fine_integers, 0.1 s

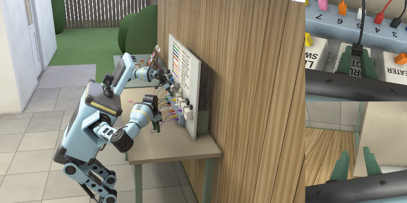R 411 -321 253, 20 8 -98, -37 93 0, 30. L 647 384 183, 49 1 -87, -1 100 0, 19. Base. Camera 156 -1918 1160, 13 90 -41, 99 -14 0
41074,-32112,25251,-5567,28765,582,2971,64665,38399,18324,-191,26297,44,1858,0,0,0

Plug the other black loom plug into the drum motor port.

41104,-32152,25255,-5565,28765,582,2971,64643,38301,18418,-195,26211,26,2958,-19,0,2
